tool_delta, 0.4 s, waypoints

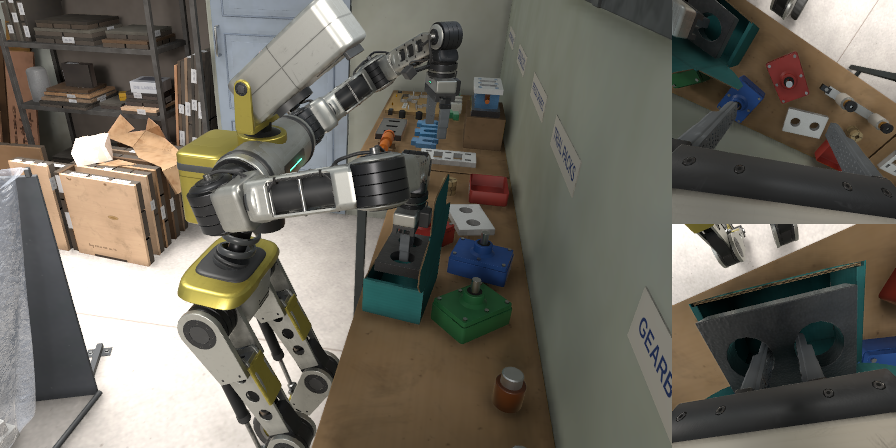R 167 603 990, 0 100 0, 35 0 94, 28. L 248 382 1219, 0 100 0, -7 0 100, 110. Base. Camera 718, 1 47 88, 100 -1 0

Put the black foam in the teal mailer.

R501501564500499501499 L500500500 B500500500
